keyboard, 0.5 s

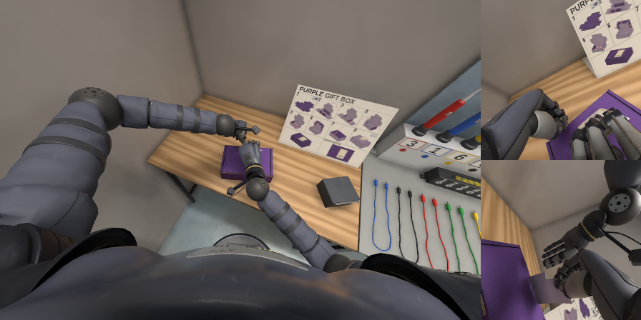R 41 557 385, 25 68 69, -46 -54 70, 0, tips 15 43 124, 21 53 125, 4 51 125, -12 47 121, -28 50 109. L 10 578 455, 11 99 -3, -26 0 -96, 0, tips 15 -42 124, 21 -52 126, 4 -50 125, -13 -51 121, -28 -53 109. Base. Head 5 59. Camera 723, 0 86 52, 100 0 0

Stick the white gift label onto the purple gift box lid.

R> a2 f32 s23 L> d42 f26 s13
